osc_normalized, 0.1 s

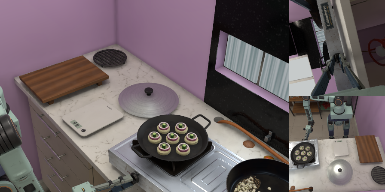R 321 -426 53, 99 -13 2, 2 -1 -100, 20. Base. Camera -231 -1235 1101, 50 65 -57, 80 -60 2

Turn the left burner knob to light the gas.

[0.001, 0.004, 0.003, 0.005, 0.008, 0.005, 0.61, 0.000, 0.000, 0.000]
